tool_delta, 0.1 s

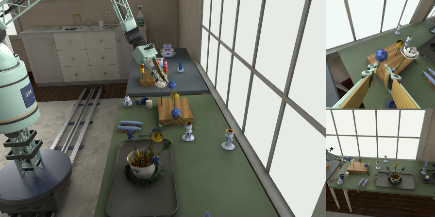R -14 544 1336, 52 70 -48, -66 -3 -75, 20. Base. Camera 689, -1 48 88, 100 3 0

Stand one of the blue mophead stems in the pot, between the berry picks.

R494495527501499503500 B500500500
